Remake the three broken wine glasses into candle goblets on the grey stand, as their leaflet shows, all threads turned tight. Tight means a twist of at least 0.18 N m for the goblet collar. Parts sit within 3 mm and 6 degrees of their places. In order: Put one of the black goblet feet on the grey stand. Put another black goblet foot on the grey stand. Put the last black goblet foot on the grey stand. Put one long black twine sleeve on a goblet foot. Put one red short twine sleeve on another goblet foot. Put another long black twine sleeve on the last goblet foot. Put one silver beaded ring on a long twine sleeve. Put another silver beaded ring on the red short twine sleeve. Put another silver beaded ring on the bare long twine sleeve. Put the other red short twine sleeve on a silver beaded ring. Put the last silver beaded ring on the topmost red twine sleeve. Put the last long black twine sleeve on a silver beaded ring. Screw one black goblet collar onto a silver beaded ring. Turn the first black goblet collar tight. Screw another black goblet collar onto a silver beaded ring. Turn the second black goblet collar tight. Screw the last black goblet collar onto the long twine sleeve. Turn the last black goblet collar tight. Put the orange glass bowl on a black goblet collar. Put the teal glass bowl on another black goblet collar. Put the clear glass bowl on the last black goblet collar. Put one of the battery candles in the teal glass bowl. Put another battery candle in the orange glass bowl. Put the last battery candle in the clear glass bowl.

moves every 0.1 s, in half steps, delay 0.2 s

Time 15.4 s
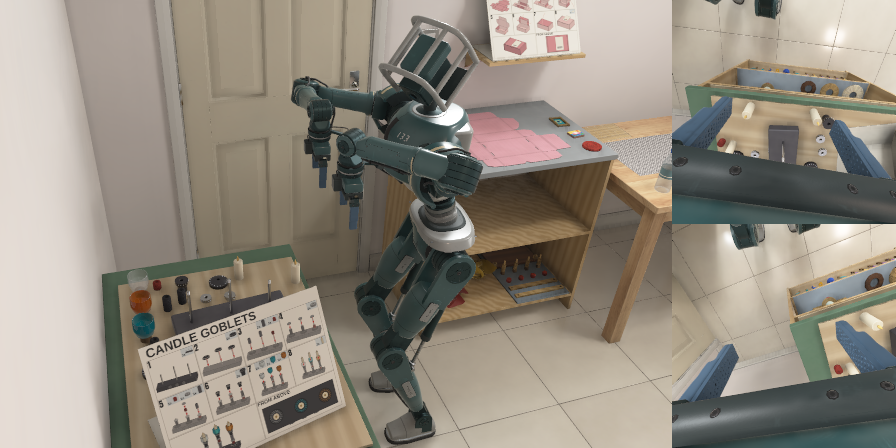C534 R495753694500600499520499402110e481716766 L516744627500600500520500402110e576685584

hold
R500494500 L500494500
R500480500e500482500 L500480500e500482500
R500464500e500464500 L500464500e500464500
R500454500e500454500 L500454500e500456500
R500452500e500454500 L500452500e501456502
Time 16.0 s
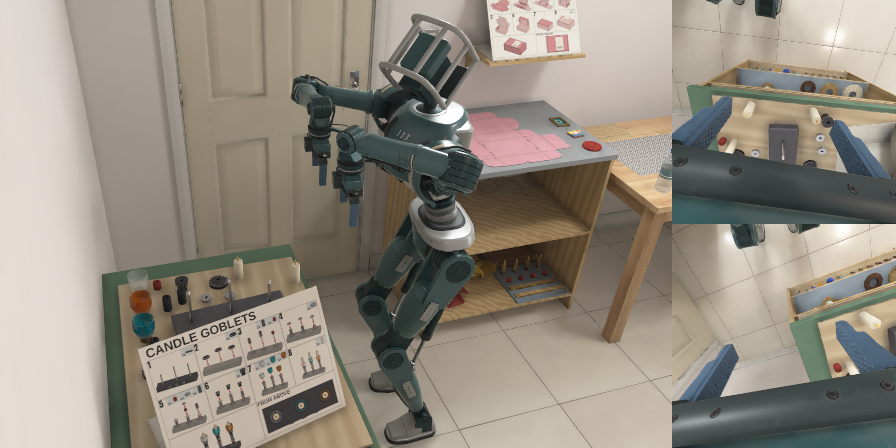C534 R495750694500600499520499402110e481714766 L516741627501600500520500402110e576683584

R500456500e500458500 L500456500e501458502
R500466500e500464500 L500464500e500462500
R500480500e498474501 L500478500e496470497
hold
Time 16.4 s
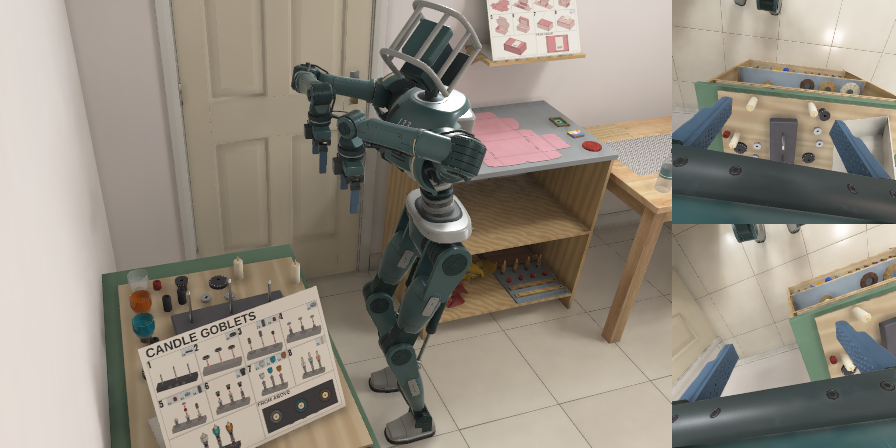C534 R495739694500600499520499402110e481702766 L516730627501600500520500402110e577672584

R500500500
hold
hold
hold
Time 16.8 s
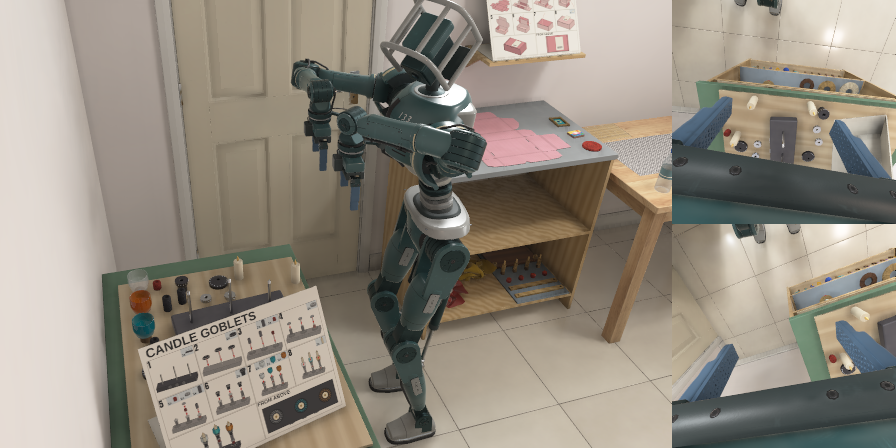C534 R495739694500600499520499402110e481701766 L516729627501600500520500402110e576670584

hold
L496498497501494502500
L491494491504486503500e509498500
L485488483506478504500e514496502
L482484476509468505500e519496502
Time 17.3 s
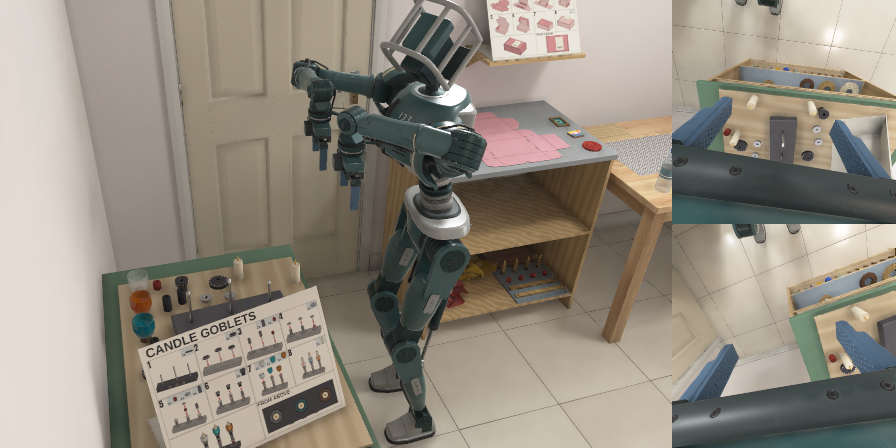C534 R495738694500600499520499402110e481701766 L515729627500600500522500402110e577670584

L477480467512458507500e526496503
L473474457513448509500e530496503
L470468446516440510500e534498501
L467464436519434513500e538500502
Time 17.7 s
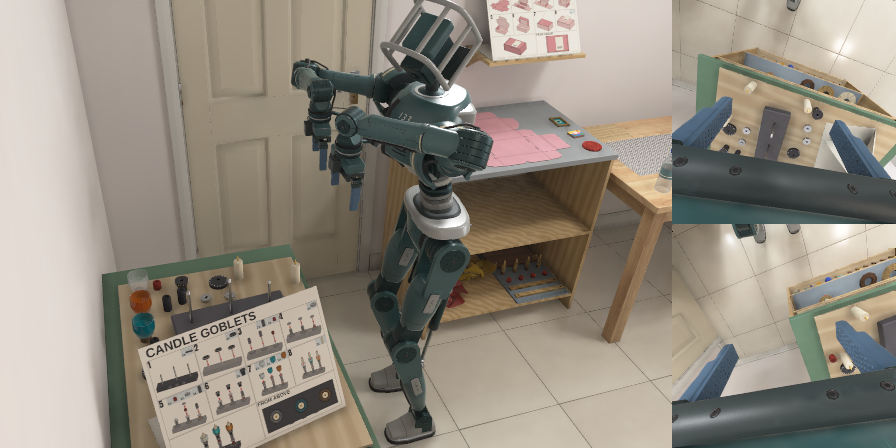C534 R495738694500600499520499402110e481701766 L512726621495600507544508411110e581669584

L470460423525430515500e543504502
L475456410527424516500e546506503
L479452397530420517500e548508504
L486452387534418519500e548510504
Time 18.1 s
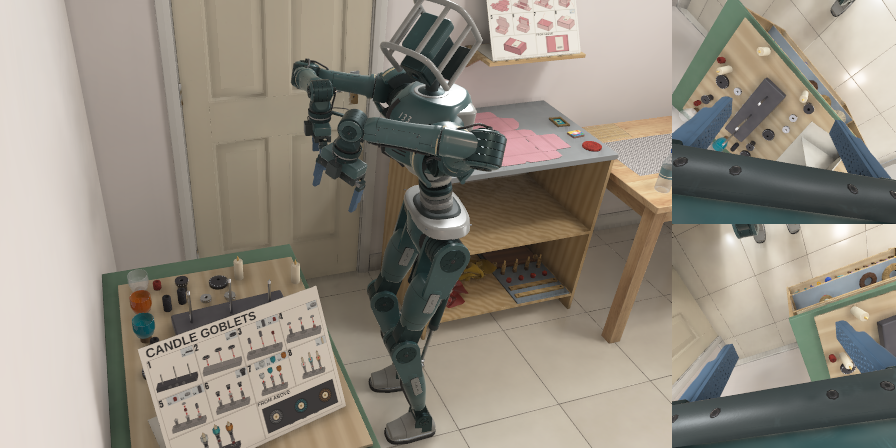C534 R495738694500600499520499402110e481701766 L504717605478596518583528452110e592670584

L497452377536416520500e550516503
L510456369537418522500e548518504
L523460363540418523500e548522504
L534466362542422522500
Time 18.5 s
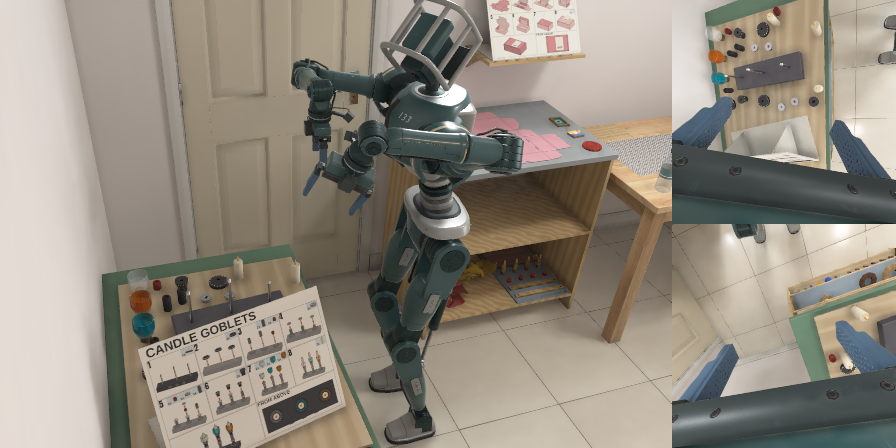C534 R495738694500600499520499402110e481701766 L503706579452585520587545519110e603674585

L543476362542424522500
L552484367542428522500
L560490376542434522500
L565498385540440523500e531532501
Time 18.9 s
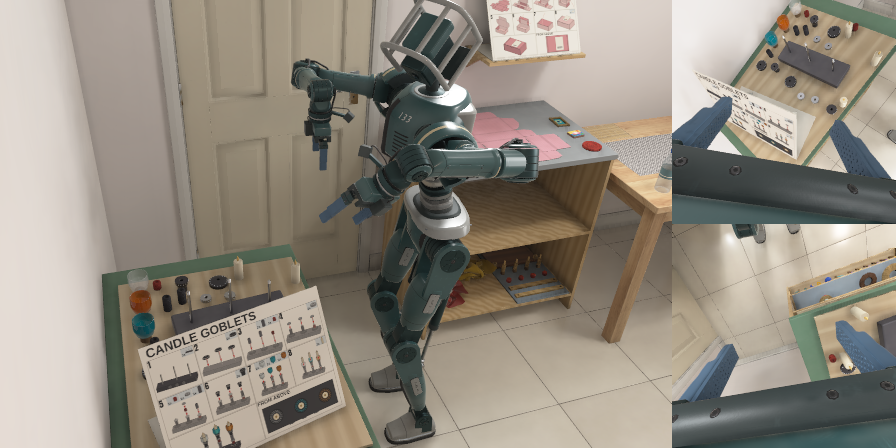C534 R495738694500600499520499402110e481701766 L510700553431571511556543571110e609678585

L564504396535446521500e526534499
L559510410531454518500e520528499
L557514424527460516500e518526500
L548514439522468514500
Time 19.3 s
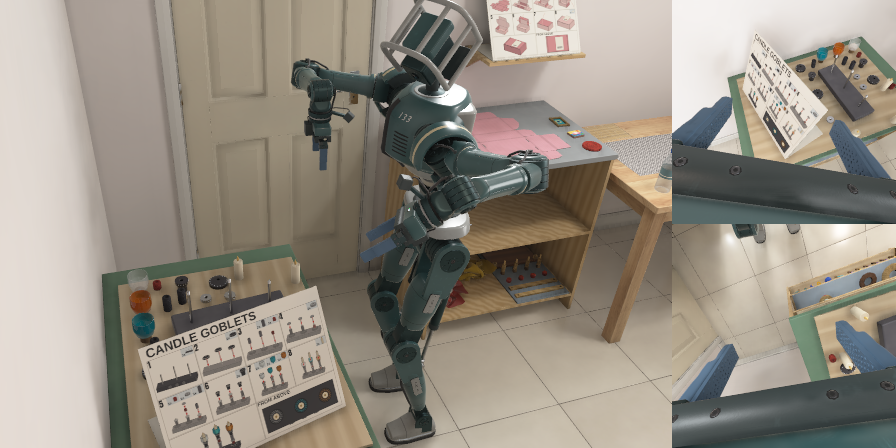C534 R495738694500600499520499402110e481701766 L525700525417556493505520598110e617686586

L539512452519474511500
L528508466512482507500
L517506481506490504500
L507502492503496501500
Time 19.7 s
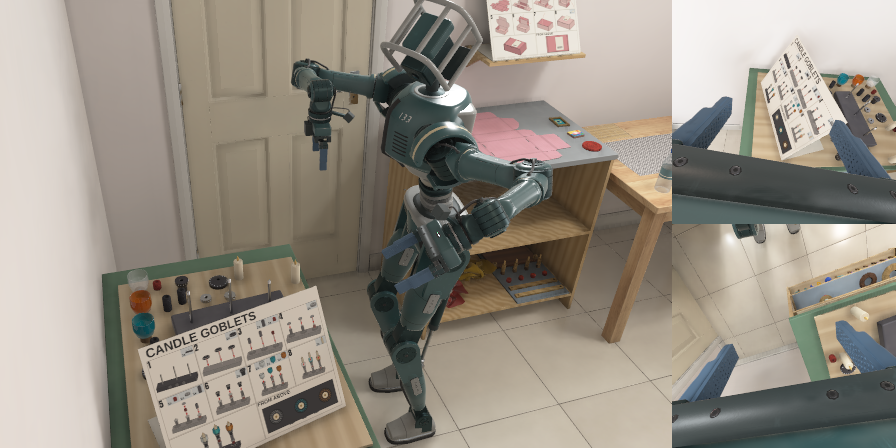C534 R495738694500600499520499402110e481701766 L534703513415550484483503599110e619689586

hold
hold
hold
Le503518496
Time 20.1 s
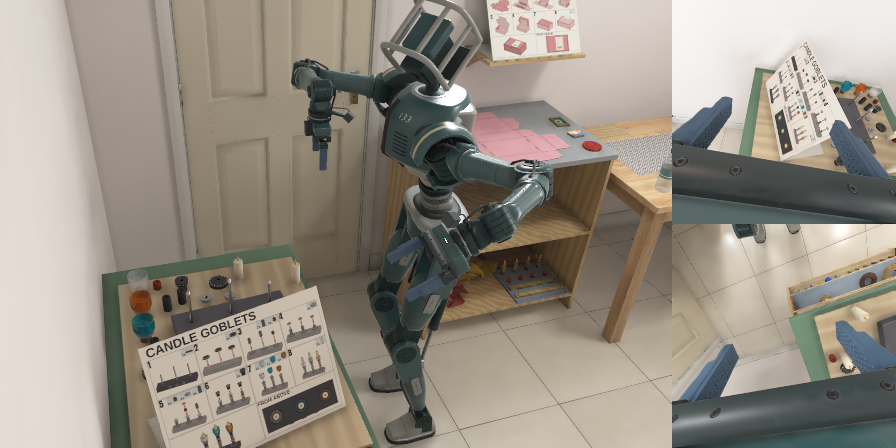C534 R495738694500600499520499402110e481701766 L537703510415549481479500598110e619690586

Le504530494
L500502500e500532491
L500502500e497536490
Le495536489
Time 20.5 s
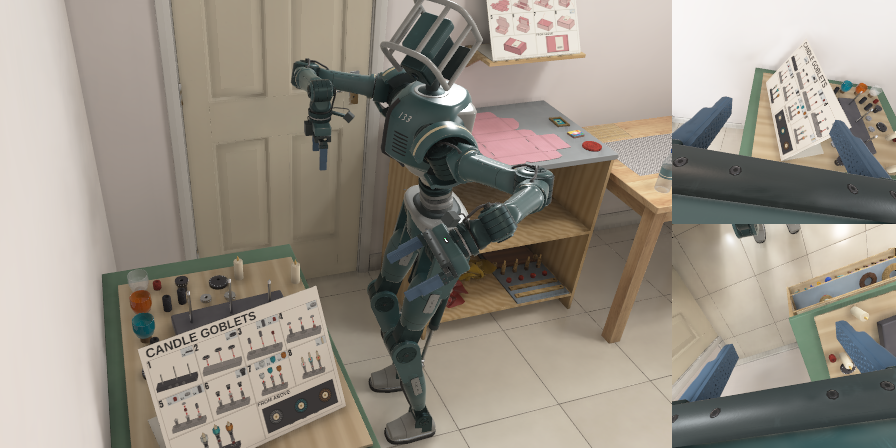C534 R495738694500600499520499402110e481701766 L537704511415549482479500598110e620695584

L500500500500498500500e495534489
Le497532493
L500500500
Le496512497
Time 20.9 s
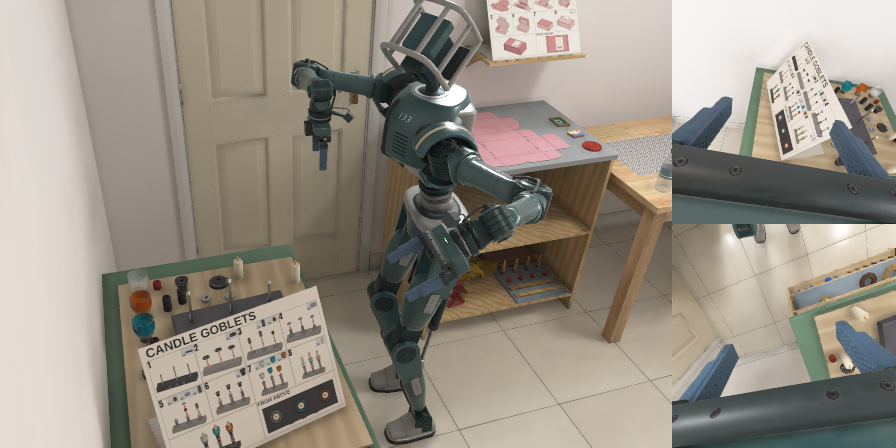C534 R495738694500600499520499402110e481701766 L536704511415549481478500598110e619701583

hold
hold
hold
R490514516501508497500e503490521 L477510513
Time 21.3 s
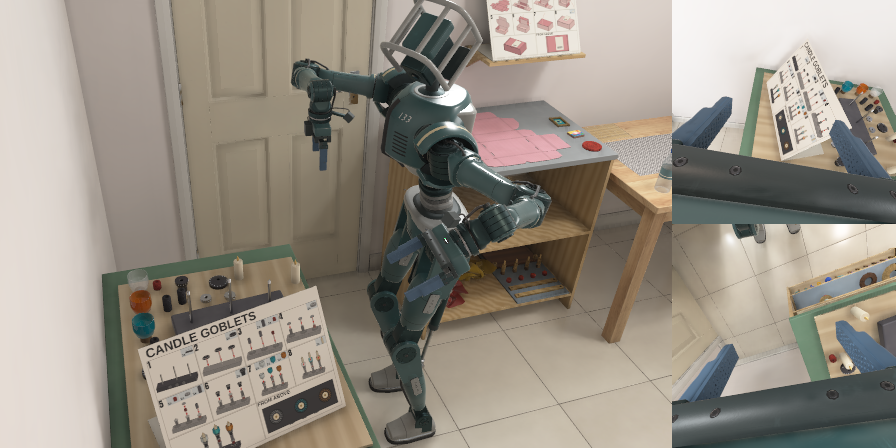C534 R495738694500600499520499402110e481701766 L536704511415549481478500598110e618704582

R476530534503516492500e505496542 L451520528501502497500
R464544550501524488500e506516559 L429528541
R460554559500530487500 L417536549502500495500
R457556563500532487500 L411538551502500495500
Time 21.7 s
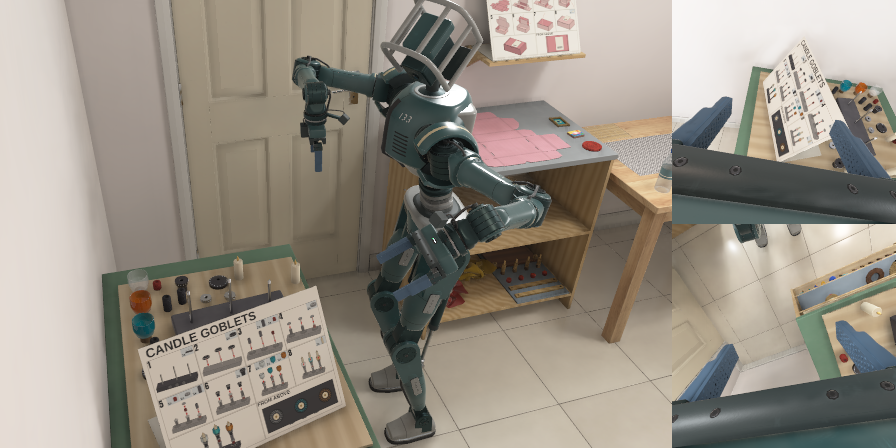C534 R491743699504600500512500401110e481700770 L529706514415550482479500598110e618704582

R458556560500530487500 L411538551500500496500
R458556560500530487500 L411538551500500496500
R456556561498530486500 L411538551502502495500
R456556561496532487500 L410536552
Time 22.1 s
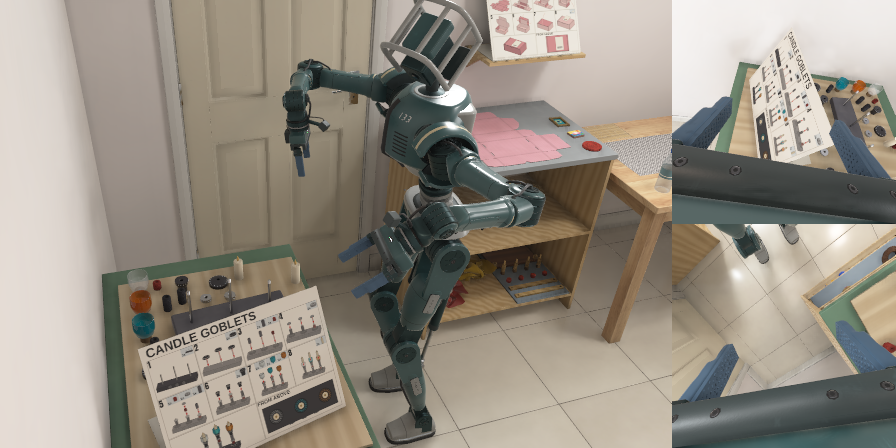C534 R481757714516599498485500401110e485710788 L507716527418554482478500598110e613702579

R458556560497532488500 L411538551503500496500
R457556558497530488500 L411538551502500495500
R457556558494530487500 L411538551500500496500
R455556559494532487500 L411538551500500496500
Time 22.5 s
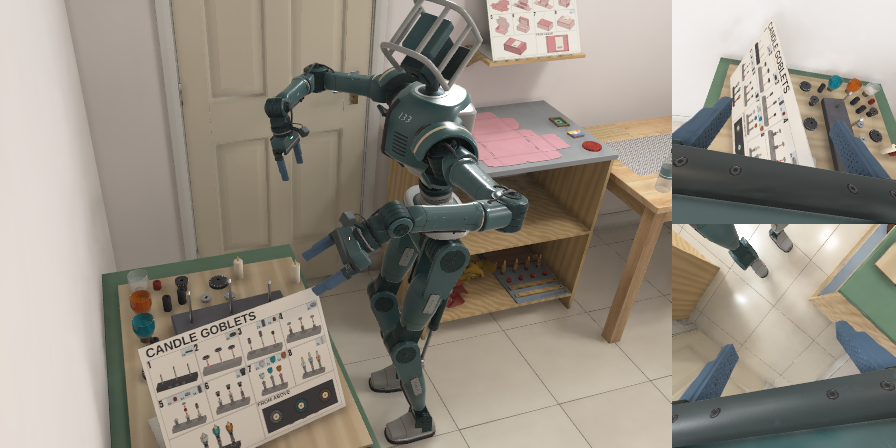C534 R471769727524597490462500408110e490718800 L488724538420557483479500598110e601705575

R455554559494532487500 L413538550502500495500
R456554556493530490500 L413538550502500495500
R456556556491530491500 L411540551502502495500e415532499
R454556557491532491500 L414544548
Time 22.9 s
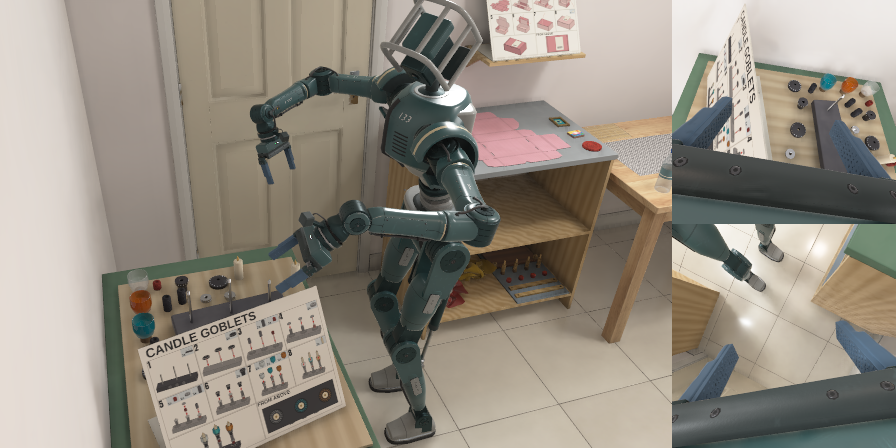C534 R461781739530593478441500419110e495723806 L468733549422561484479500598110e583714572

R454554557491530491500 L418550546500500496500
R459550553491528491500 L427564542502500495500
R463544544492526493461 L433572536502500495500
R473532531494518496500 L445586529
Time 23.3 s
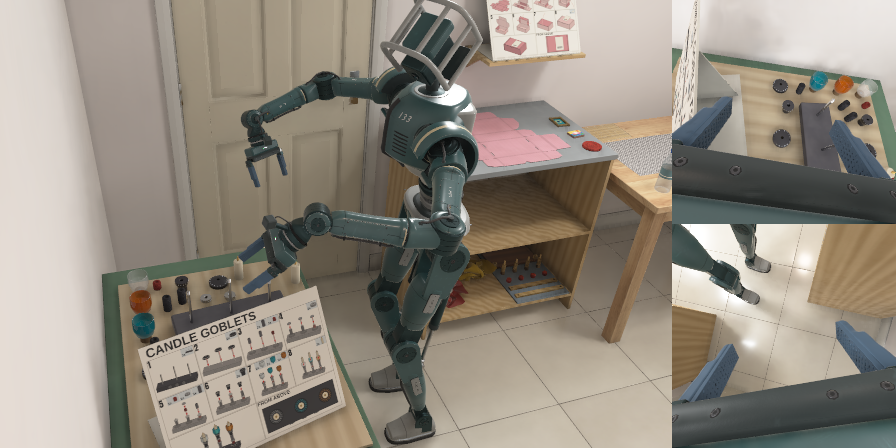C534 R452792751531589466426500433110e498727808 L452742558424563485480500598110e570719573

R483520519497512499500 L457594521500500496500
R491508509 L470600512502500495500
R497502504500502500500 L480604505500500496500
L491608500500500496500
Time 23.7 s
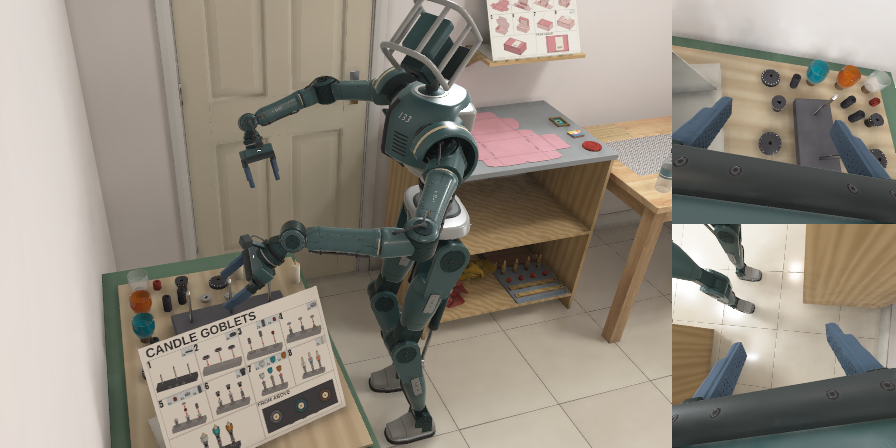C534 R446798757528587459418500443081e498731807 L439764564427567486480500598110e555728578

R500500500 L498606496500500496500
L502598495500500496500
L504586494501500497461
L504564494501500497500
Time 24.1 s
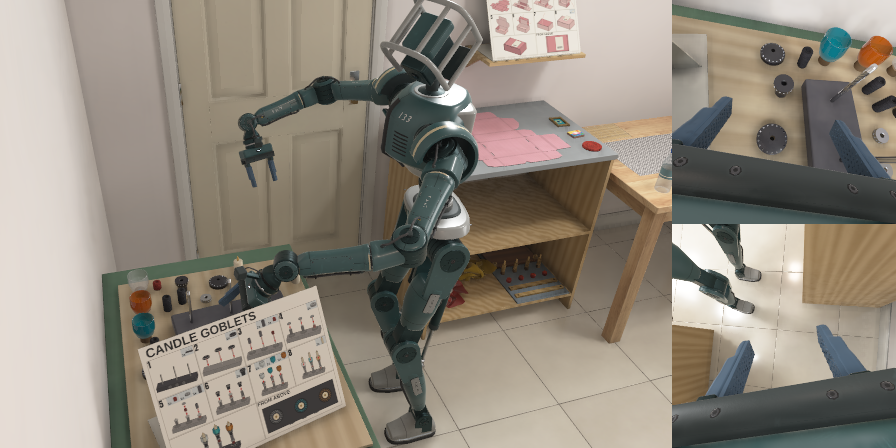C534 R446798757528587459418500443071e498731807 L438788564429569486480500598110e551737583

L503540496
L502520499
hold
hold
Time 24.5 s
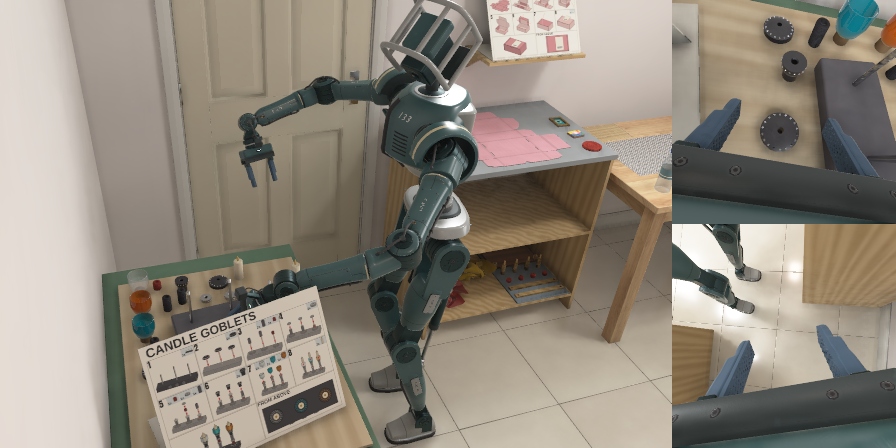C534 R446798757528587459418500443071e498731807 L439798563430570486481500598088e549740585

hold
hold
hold
L498520501
L497540504
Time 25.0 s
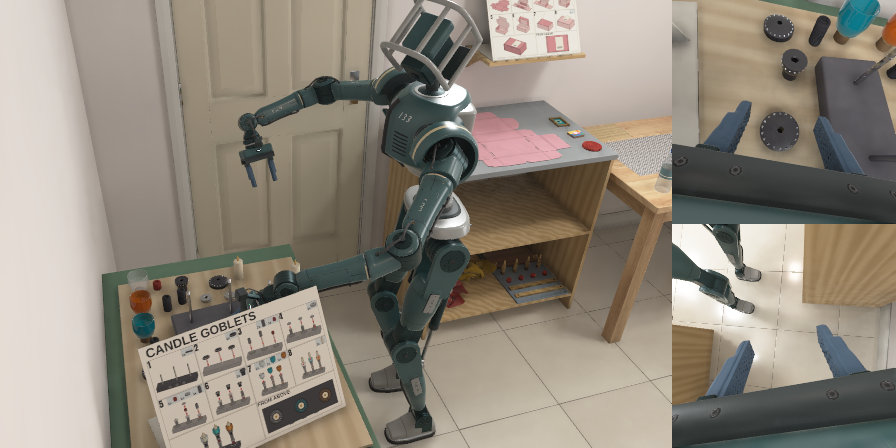C534 R446798757528587459418500443071e498731807 L439798563430570486481500598071e549740585

L500548504
L501544502
L500532500
L500518500
